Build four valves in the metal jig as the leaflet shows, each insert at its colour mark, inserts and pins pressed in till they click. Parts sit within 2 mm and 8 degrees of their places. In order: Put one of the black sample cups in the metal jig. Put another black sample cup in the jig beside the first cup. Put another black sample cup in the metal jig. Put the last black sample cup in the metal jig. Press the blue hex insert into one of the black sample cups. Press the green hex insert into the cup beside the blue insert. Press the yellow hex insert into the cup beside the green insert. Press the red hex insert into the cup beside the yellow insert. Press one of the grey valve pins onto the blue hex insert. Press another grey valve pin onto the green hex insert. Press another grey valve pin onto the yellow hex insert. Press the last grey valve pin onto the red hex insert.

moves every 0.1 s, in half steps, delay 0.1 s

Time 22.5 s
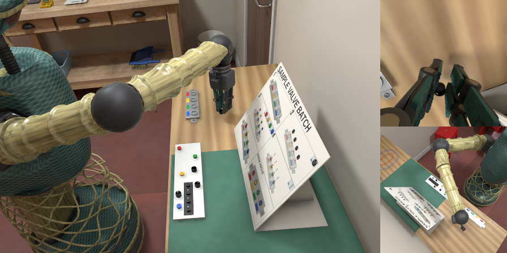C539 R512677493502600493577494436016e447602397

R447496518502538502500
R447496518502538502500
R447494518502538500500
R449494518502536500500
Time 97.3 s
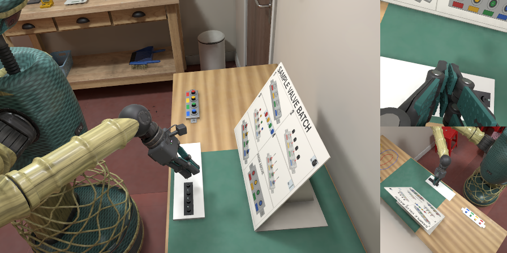C539 R481671411553585497495500400002e377607318

R507488592500494500500e565462546
R507500604500494500500e574460556
R507500606500494500500e575462562
R507498606500494500500
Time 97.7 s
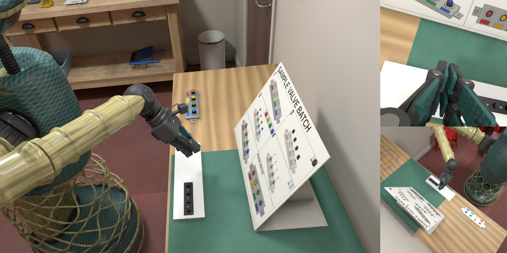C539 R483668430553585499498500400002e389599328

R507500604502494500500
R505500603502494500500
R505500603500494500500
R507500606500494500500e567476577
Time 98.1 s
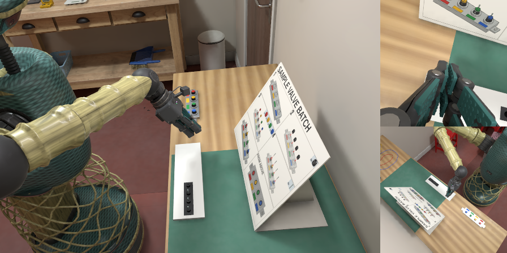C539 R484668452553585501502500400002e404590343

R507500606502494500500e563482576
R505500603502494498500e559482580
R505498603500494498500e554484583
R505500603500494500500
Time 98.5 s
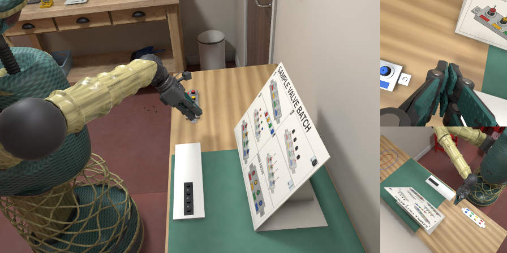C539 R485668475553585503506500400002e418585361

R507502602502494500500
R507506590502494500500
R503516573
R503524543500496498500
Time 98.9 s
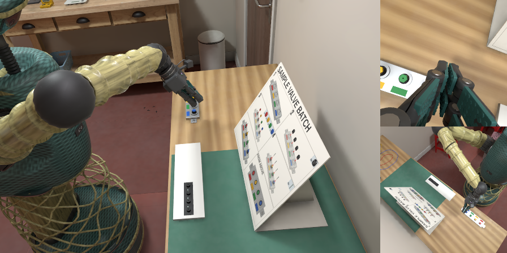C539 R487669496552585505510500400002e429583380

R500526518
R500516504
hold
hold
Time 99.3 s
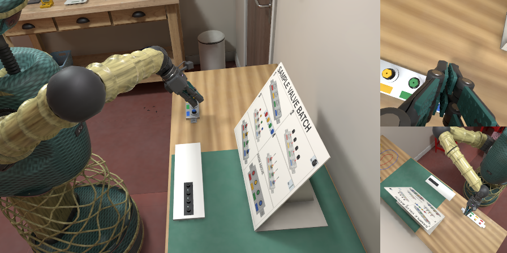C539 R487674500553585506511500401002e433584386

hold
hold
hold
R498500498
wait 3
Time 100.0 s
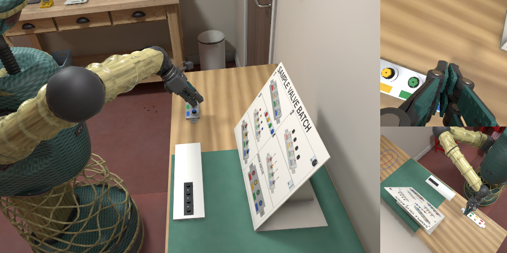C539 R487673499553585506511500401002e432584385

R500506500
R500510500
R500512500
R500510500
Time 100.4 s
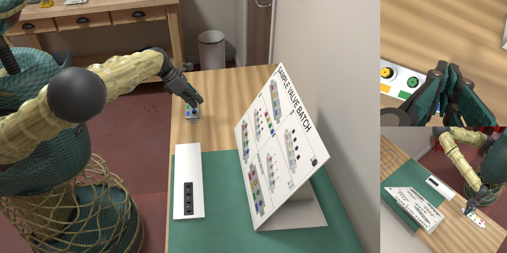C539 R487675499553585506511500401002e433584385

hold
hold
hold
R502508500
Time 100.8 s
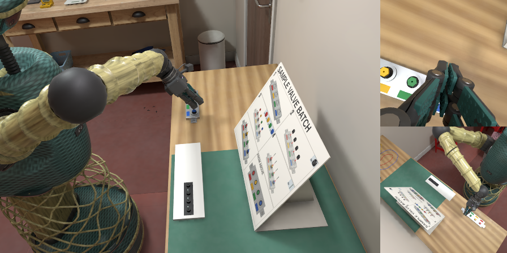C539 R487676499553585506511500401002e433585385

R502514500
R502516500
R502516500
hold
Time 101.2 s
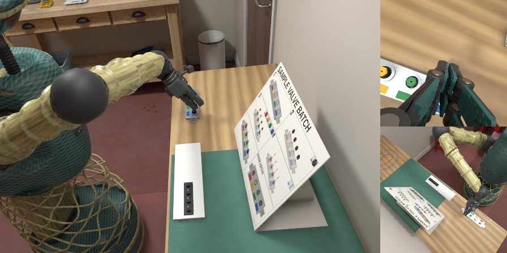C539 R487677499553585506511500401002e434585386

hold
hold
R502500500
R500494500500502500517
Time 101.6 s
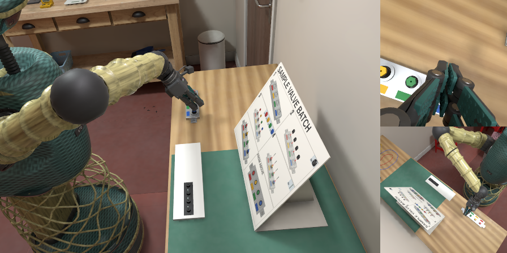C539 R487678499553585506511500401002e434586386

R500494500
R500496502500500500500
hold
R500496500
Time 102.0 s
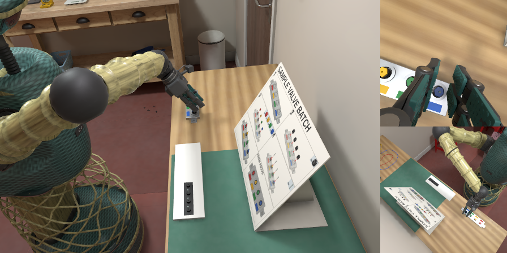C539 R487677499553585505511500401023e434585386

R498478498
R499460492
R497460459500502500500e473492454
R496474423500504500500
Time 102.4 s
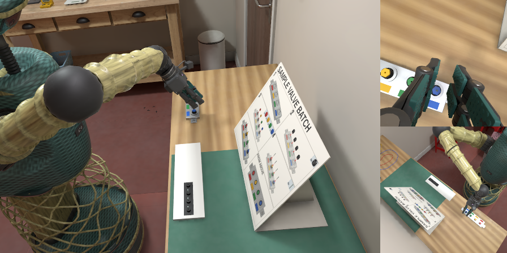C539 R487671498553585505511500401023e432583385

R494490401500506500500
R495498397500506500500
R495500397500506500500
R493500394500506500500
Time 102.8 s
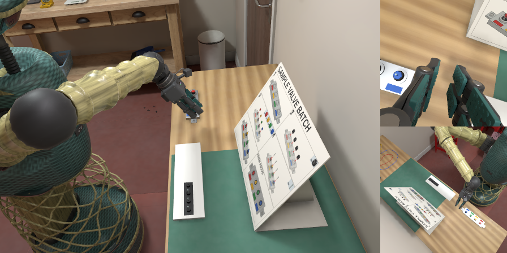C539 R486669477553585504507500400023e422584367

R493500394500506500500e442524416
R495500397498506502500e442528418
R495502395498508502500
R495502397
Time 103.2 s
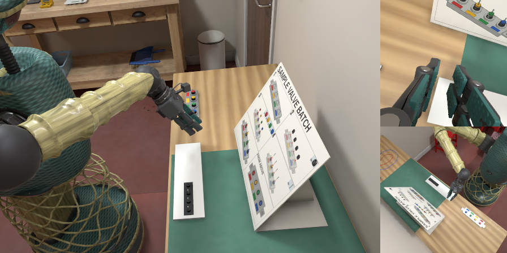C539 R484669454553585501503500400023e409589348

R495500397500506500500
R493500396500508500500
R493500396498508500500
R495500397498506500500e429544439
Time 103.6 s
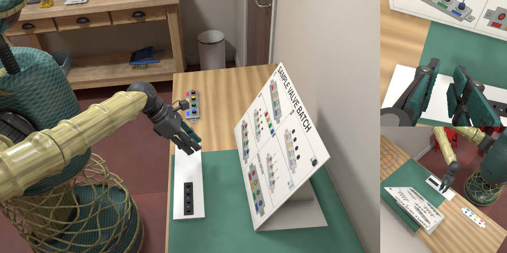C539 R483670431553585499498501400023e394596332

R495500397498506500500e427548440
R495504397500506502500e428546449
R495508411500506502500e439540458
R497516429498506500500e454536468
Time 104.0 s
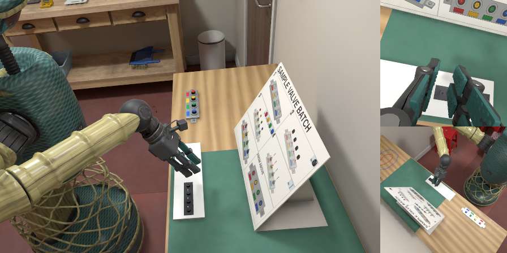C539 R482670408553585497494501400023e378606319

R497524457
R498526484
R500516498
hold
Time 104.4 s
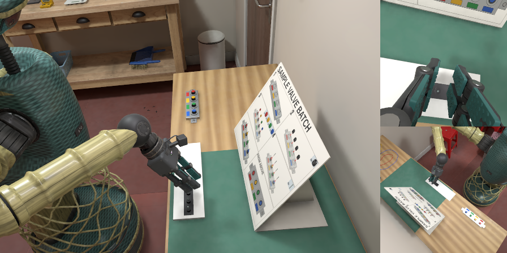C539 R482675400553585496492500400023e371612314

hold
hold
R500512502
R500522502
R500520502
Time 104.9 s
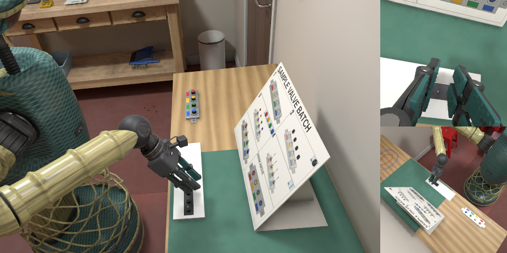C539 R482676400553585495492500400023e371612314

R500510502
hold
hold
R500500500500500500477
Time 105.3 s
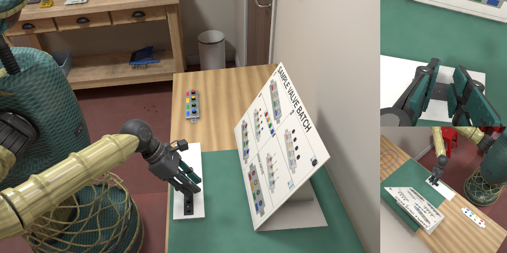C539 R482679400553585495492500400023e372613314

hold
hold
hold
hold
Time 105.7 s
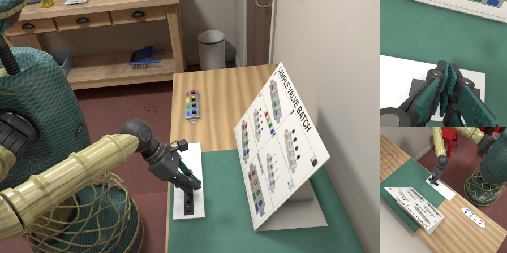C539 R482679400553585495492500400002e372613314

hold
R500492502
R500484502
R500476502
R500472504
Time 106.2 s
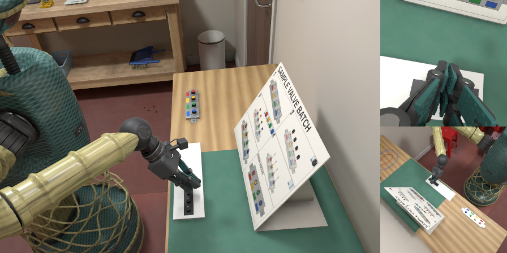C539 R482677400553585495492500400002e372613314

R501460522
R502454549500498500500
R504468579500496500500
R505488601500494500500e569456547
